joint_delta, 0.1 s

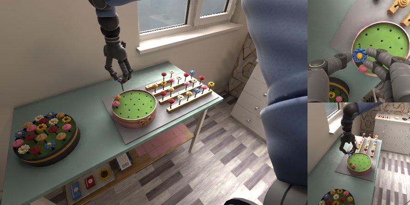R joints 122 20 -116 98 -72 27 -61, 780 -47 192, 0 0 -100, -69 -73 0, 27, tips 0 -25 176, 15 26 178, -15 22 177. Torso joints 574. Base. Camera 136 -29 595, 70 -22 -68, -30 -96 0

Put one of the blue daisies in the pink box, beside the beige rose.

R493500500503504492504485t500509497i500490497m500496499 B500500500
